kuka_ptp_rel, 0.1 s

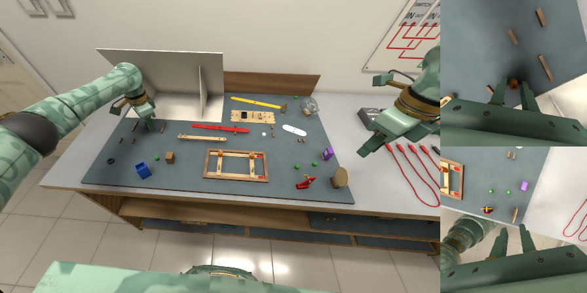R joints 95 68 -81 116 -128 120 -24, 422 -329 188, 0 0 -100, 51 -86 0, 25. L joints 76 34 -71 55 104 -103 6, 604 333 29, 0 0 -100, 70 71 0, 29. Torso joints 331. Base. Camera 144 7 511, 62 6 -78, 9 -100 0

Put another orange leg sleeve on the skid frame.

L: GRIP(0.0)
